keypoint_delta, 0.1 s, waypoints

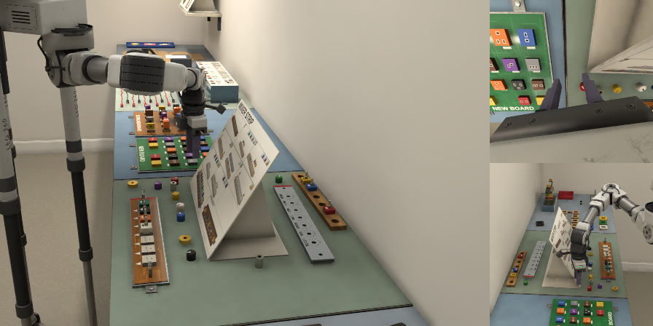R -132 581 1464, 0 100 -1, 44 -1 -90, 40. Base. Camera 670, 2 39 92, 100 -4 0

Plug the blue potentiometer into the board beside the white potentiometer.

R539500542517498514478502503 B500500500
